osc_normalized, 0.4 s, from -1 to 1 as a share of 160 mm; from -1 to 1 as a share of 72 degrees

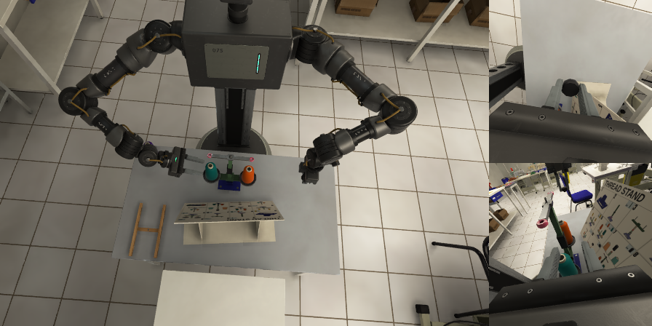R 407 -135 261, 5 92 -38, 100 -6 0, 42. L 435 299 252, 0 -1 -100, 99 -10 0, 30. Base. Camera 871 -4 1388, -40 4 -92, -1 100 5

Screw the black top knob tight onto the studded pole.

[-0.172, -0.038, -0.089, 0.062, -0.005, -0.002, 0.23, 0.123, -0.567, 0.307, -0.005, 0.003, 0.026, 0.57, 0.000, 0.000, 0.000]
